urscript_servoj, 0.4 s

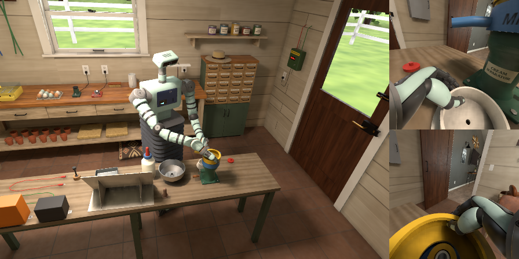R joints 59 6 -45 44 31 -33 83, 664 56 217, 23 61 -76, 97 -18 14, 0, tips 13 34 103, 17 43 105, 4 43 104. L joints 8 9 -21 75 -19 -29 116, 506 144 32, 51 -57 -64, -73 -68 3, 22, tips 12 -22 104, 18 -56 105, 4 -56 105. Torso joints 364. Base. Camera 1525 -859 1274, -66 53 -54, 60 80 5
servoj([1.0344, 0.1105, -0.7799, 0.7667, 0.5340, -0.5693, 1.4497]) # right
rq_move(255) # right
set_thumb([0.013, 0.034, 0.103]) # right
set_index([0.017, 0.043, 0.105]) # right
set_middle([0.004, 0.043, 0.104]) # right
servoj([0.1363, 0.1538, -0.3721, 1.3018, -0.3399, -0.4999, 2.0248]) # left
rq_move(187) # left
set_thumb([0.012, -0.022, 0.104]) # left
set_index([0.018, -0.056, 0.105]) # left
set_middle([0.004, -0.056, 0.105]) # left
set_torso([0.364])
set_base([0.000, 0.000, 0.0000])

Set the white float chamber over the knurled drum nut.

servoj([1.0193, 0.1217, -0.7806, 0.8109, 0.4675, -0.5653, 1.4586]) # right
set_thumb([0.020, 0.057, 0.091]) # right
set_index([0.015, 0.024, 0.095]) # right
set_middle([0.004, 0.035, 0.099]) # right
servoj([0.1353, 0.1538, -0.3720, 1.3027, -0.3408, -0.4997, 2.0249]) # left
rq_move(186) # left
set_thumb([0.013, -0.022, 0.105]) # left
set_index([0.018, -0.057, 0.105]) # left
